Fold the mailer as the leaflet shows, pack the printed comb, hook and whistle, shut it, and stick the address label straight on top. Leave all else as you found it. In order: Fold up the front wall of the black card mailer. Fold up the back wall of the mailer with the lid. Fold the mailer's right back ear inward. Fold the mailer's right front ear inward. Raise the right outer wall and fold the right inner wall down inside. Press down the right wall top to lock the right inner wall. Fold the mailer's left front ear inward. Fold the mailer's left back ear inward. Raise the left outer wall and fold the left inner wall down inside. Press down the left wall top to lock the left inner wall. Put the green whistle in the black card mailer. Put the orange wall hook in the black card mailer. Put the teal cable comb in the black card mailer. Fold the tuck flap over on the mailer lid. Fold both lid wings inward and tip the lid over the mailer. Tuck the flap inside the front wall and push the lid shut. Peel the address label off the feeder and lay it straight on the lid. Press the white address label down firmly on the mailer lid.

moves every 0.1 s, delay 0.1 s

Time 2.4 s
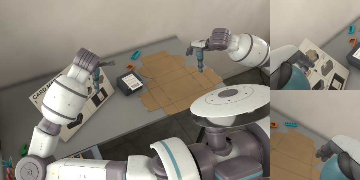C548 R585715492500600500472500596119t521486652i530630654m506630655e700705453 L452702447500600500528500404119t522514652i530370654m506370654e407711340

hold
R500497500 L500497500
R500489499e496499501 L500489499e502502508
R500480499e494495501 L500480499e504500512
R500475500501500500500e494488500 L500475500e505494513
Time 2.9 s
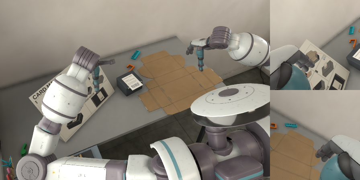C548 R585711492499600500472499596119t521486652i530630654m506630655e698704453 L452698447500600501527501404119t522514652i530370654m506370654e408711343

R500473500e495483500 L501473500500500500500e505490513
R500474500e496482500 L500474500e505488512
R500477500e496483500 L500477500e504488509
R500482500e497485499 L500483501e504490508
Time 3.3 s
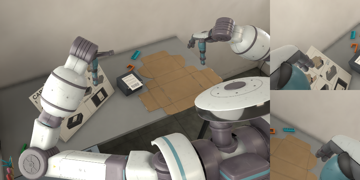C548 R585699492499600501472499596119t521486652i530630654m506630655e696696453 L453686447500600501527501404119t522514652i530370654m506370654e410706348

R499489501499500500500e499488498 L500489501e504492504
R499497501e500495498 L500497501e503499503
hold
hold
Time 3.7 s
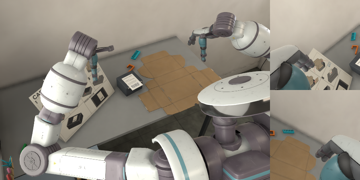C548 R585697492499600500472500596119t521486652i530630654m506630655e696694453 L453684447500600501527500404119t522514652i530370654m506370654e412705349

hold
hold
hold
B498497501
B496494501
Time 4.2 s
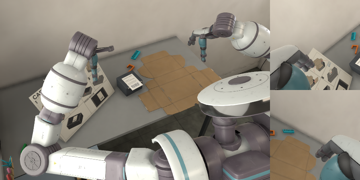C548 R585697492499600500472500596119t521486652i530630654m506630655e696693453 L453684447500600501527501404119t522514652i530370654m506370654e412705349

B494490502
B492486503
B489481504
B487478504
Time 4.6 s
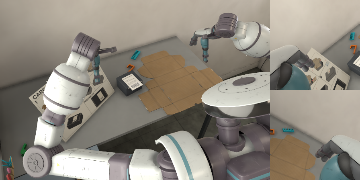C548 R589697490499600500471500596119t521486652i530630654m506630655e701693452 L457684445500600501528501404119t522514652i530370654m506370654e418705346

B485475505
B483472506
B482469506
B480467506
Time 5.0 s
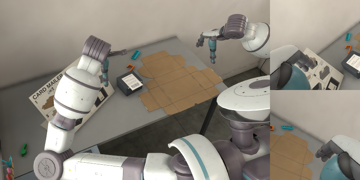C548 R599697487499600500470500595119t521486652i530630654m506630655e713693451 L467684439500600501530501405119t522514652i530370654m506370654e431705340

B479465507
R501500500 B478464508
B478462508
B477461508
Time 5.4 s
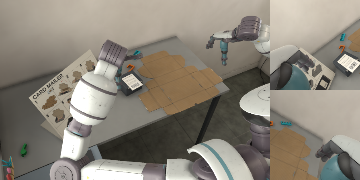C548 R612697483499600500468500595119t521486652i530630654m506630655e727693449 L482684432500600501532501405119t522514652i530370654m506370654e448705332

B476461508
B476461508
B477461507
B478462507
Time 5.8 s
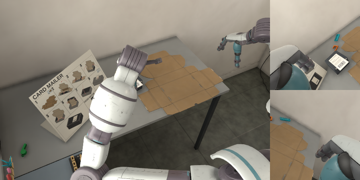C548 R627697479499600500466500594119t521486652i530630654m506630655e743693447 L499684425500600501534501406119t522514652i530370654m506370654e466705324

B478463507
B479464508
B480466507
B481469506
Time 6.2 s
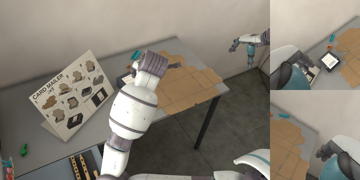C548 R642697475499600500464500593119t521486652i530630654m506630655e757693446 L514684419500600501536501407119t522514652i530370654m506370654e484705317

B483472505
B485475505
B487478505
B489481504
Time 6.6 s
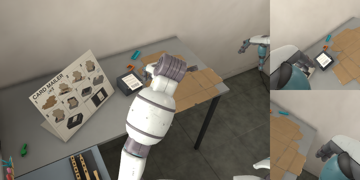C548 R653697473499600500462500593119t521486652i530630654m506630655e768693445 L526684414500600501537501407119t522514652i530370654m506370654e496705312

B491485503
B493489502
B495492502
hold
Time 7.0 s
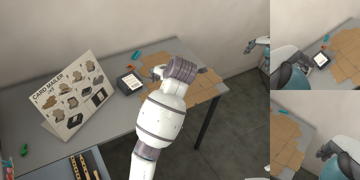C548 R658697471499600500461500592119t521486652i530630654m506630655e773693445 L532684412500600501538501408119t522514652i530370654m506370654e502705310

hold
hold
hold
hold
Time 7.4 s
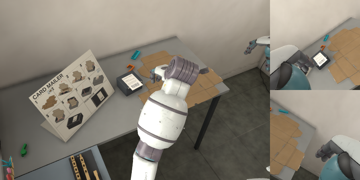C548 R658697471499600500461500592119t521486652i530630654m506630655e773693445 L532684412500600501538501408119t522514652i530370654m506370654e502705310

hold
L510513520500506500500t500498501i500502501m500503500e500497505
L520526540500512500500t500494501i500506501m500506500e502504518
L524533549500514500500t500491501i500509501m500509500
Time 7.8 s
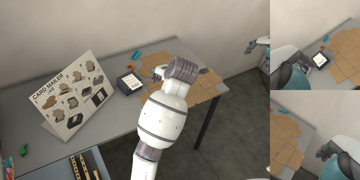C548 R658697471499600500461499592119t521486652i530630654m506630655e773693445 L535687416500600501533501406119t522512652i530372654m506371654e503705313

L525533550501514500500t500490501i500510500m500510500
L525533549501515500500t500490500i500510500m500511500
L525532547501515500500t500490500i500510500m500511500
L525532547501515500500t500489500i500510500m500511500
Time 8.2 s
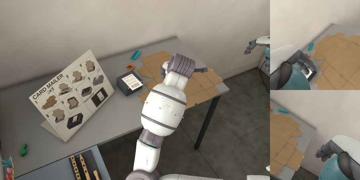C548 R658697471499600500461500592119t521486652i530630654m506630655e773693445 L545701437500600500512500401094t522499653i530385655m506385654e508714329

L525533548501515500500i500505500m500503500
L525533549501514500500t499500500i500499500m500501500
L525533549501514500500t500499500i500501500m500502500e522523537
L525532549501515500500t500493500i500505500e524522538
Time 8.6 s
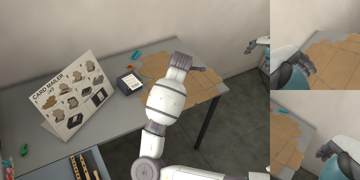C548 R658697471499600500461500592119t521486652i530630654m506630655e773693445 L556714457500600500491500400081t521492653i530391655m506391654e516722344

L525532548501515500500t501481499i500513499m500507499
L525533548501514500500t499500500i500501500m500501500
L525533548501514500500t500506500i500496500
L525533548501514500500
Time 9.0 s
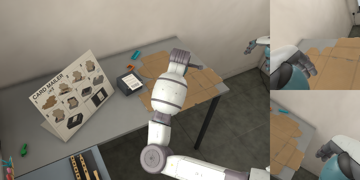C548 R658697471499600500461500592119t521486652i530630654m506630655e773693445 L567727477501600500470500405067t521484653i530398655m506395654e527728360

L525532549502515500500t500504500
L525532549502515500500
L523530545501513500500
L515520528501508500500
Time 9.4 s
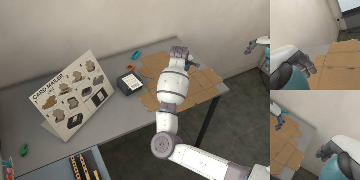C548 R658697471499600500461500592119t521486652i530630654m506630655e773693445 L578741497501600500451501413076t521490653i530394655m506394654e540729376

L506507510
hold
hold
hold
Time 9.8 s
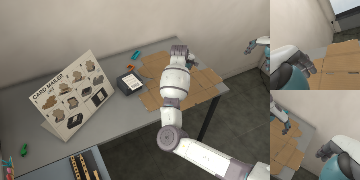C548 R658697471499600500461500592119t521486652i530630654m506630655e773694445 L580744502501600501447502415076t521490653i530394655m506394654e542730377

hold
L501501502
hold
hold
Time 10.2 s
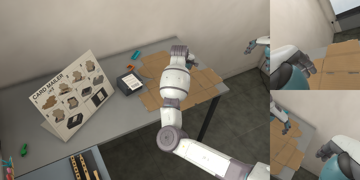C548 R658697471499600500461500592119t521486652i530630654m506630655e773694445 L580744502501600501447502415076t521490653i530394655m506394654e542730378

hold
L500500501
hold
hold
R500501499499500500500
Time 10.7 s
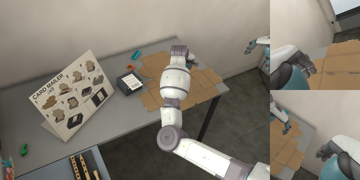C548 R658697471499600500461500592119t521486652i530630654m506630655e773694445 L580744502501600501447502415076t521490653i530394655m506394654e542730378

R499503497498500500500
R498506496497499501500
R497509495496499502500e503502498
R497511493494499502500e503503498
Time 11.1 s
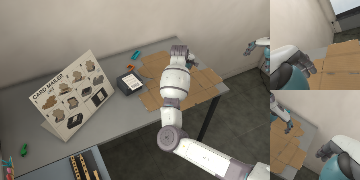C548 R657699470498600496460503592119t521486652i530630654m506630655e773694445 L580744502501600501447502415076t521490653i530394655m506394654e542730378

R496513490492499502500e503503498
R495515488491498502500e503504498
R495516486490498503500e504505497
R495517484488499503500e505506497
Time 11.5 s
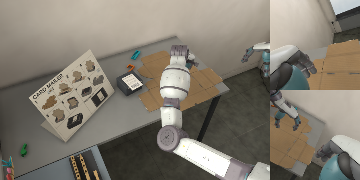C548 R655706464495598483458513590119t521486652i530630654m506630655e775696444 L580744502501600501447502415076t521490653i530394655m506394654e542730378

R496518482486499504500e505506496
R495519480485499504500e508508495
R495519478483500504500e507508495
R494518475482501505500e506508495
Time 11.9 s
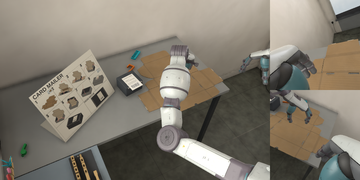C548 R653713455490592463456530585119t521486652i530630654m506630655e777699442 L580744502501600502447502415076t521490653i530394655m506394654e542729378

R494518473480501505500e509509494
R494515472479501505500e509509494
R495513472477502505500e509509493
R495511471475504505500e511511492
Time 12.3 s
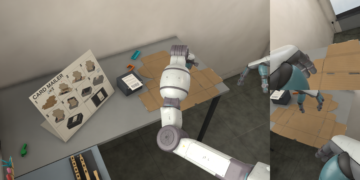C548 R649719441483576437454550573119t521486652i530630654m506630655e780703440 L580744502501600501447502415076t521490653i530394655m506394654e542730378

R495508471474505505500e510510492
R495505471473506505500e511510491
R495501473471507505500e512510490
R495498475470508504500e512509490
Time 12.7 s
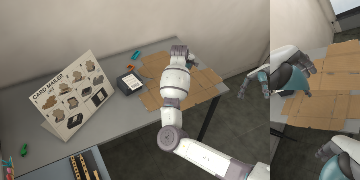C548 R646720428472544415454572552119t521486652i530630654m506630655e785707436 L580744502501600502447502415076t521490653i530394655m506394654e542730378

R494496479469509503500e510509491
R494493484467510503500e513510489
R495491490466512502500e513509488
R495490495465513501500e512509488
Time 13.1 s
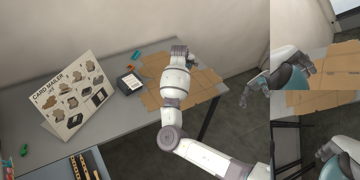C548 R643715420457500409456587521119t521486652i530630654m506630655e789711432 L580744502501600501447502415076t521490653i530394655m506394654e542730378

R494491500463513500500e512509488
R493495504462513499500e510509489
R491495505463511498500e506509492
R491487503465508499500e504509494
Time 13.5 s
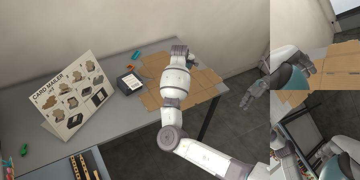C548 R640710422443456431457588480119t521486652i530630654m506630654e793715427 L580744502501600501447502415076t521490653i530394655m506394654e542730378

R493476503467504501500e501507497
R496471505468502502500e499507498
R497471509469502502500e500508497
R497473513469501502500e499508498
